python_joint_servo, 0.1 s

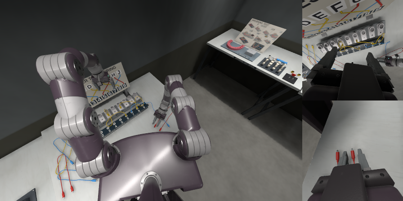R joints 2 86 -1 94 -141 -46 1, 301 -96 33, -54 46 -70, 66 75 -1, 32. L joints 5 37 2 88 0 53 -5, 520 231 334, 0 0 -100, 0 -100 0, 94. Torso joints 846. Base. Camera 12 -11 907, 52 -8 -85, -15 -99 0
right.servo_j([0.030, 1.494, -0.019, 1.649, -2.469, -0.802, 0.021])
right.gripper.move(0.032)
left.servo_j([0.092, 0.647, 0.038, 1.539, 0.000, 0.917, -0.093])
left.gripper.move(0.094)
torso.move(0.846)
base.move(0.000, 0.000, 0.000)

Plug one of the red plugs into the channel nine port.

right.servo_j([0.032, 1.531, -0.019, 1.609, -2.482, -0.804, 0.025])
left.servo_j([0.092, 0.647, 0.039, 1.540, 0.000, 0.916, -0.093])
